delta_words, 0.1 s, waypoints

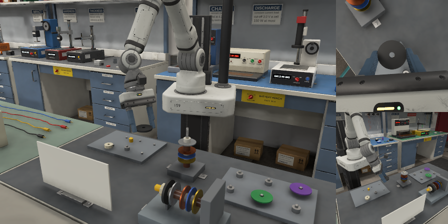R -83 349 866, 21 91 -36, -87 0 -50, 56. Base. Camera 466, 0 32 95, 100 0 0

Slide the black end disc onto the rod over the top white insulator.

R right 78 up 45 near 51 ccw 7 close 6 B499500500
